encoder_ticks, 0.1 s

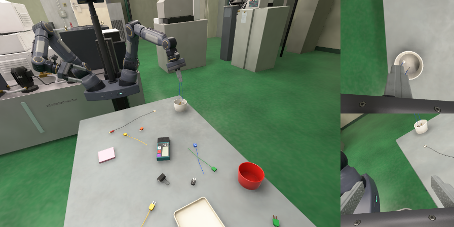R joints 1 12 -6 107 44 78 84, 387 -102 286, -7 89 -45, 94 -10 -33, 110. L joints -6 34 -52 69 14 55 139, 556 507 217, 31 19 -93, 1 -98 -19, 0. Torso joints 531. Base. Camera 1496 272 601, -83 13 -54, 21 98 -8
2062,2183,1975,3268,2554,2935,3006,110,1975,2435,1461,2830,2203,2674,3630,0,531,0,0,2048

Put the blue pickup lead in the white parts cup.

2062,2182,1975,3268,2554,2936,3006,110,2009,2464,1488,2840,2208,2668,3577,0,531,0,0,2048
